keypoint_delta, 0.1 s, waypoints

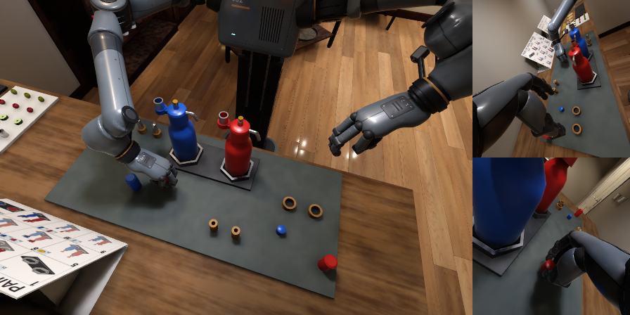R -193 640 341, 0 100 -1, 96 0 -29, 17, tips 17 29 123, 25 64 125, 6 62 124, -14 42 56. L 269 396 307, 0 100 0, 97 0 24, 69, tips 17 -4 124, 27 -89 125, 6 -89 125, -13 -41 66. Base. Camera 704, 3 83 55, 100 -4 0

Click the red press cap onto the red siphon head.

R511471503515500498487500506t501509498i500494498m500497499r500501500 L499500500t500501500i500500500m500500500r500500500 B500500500
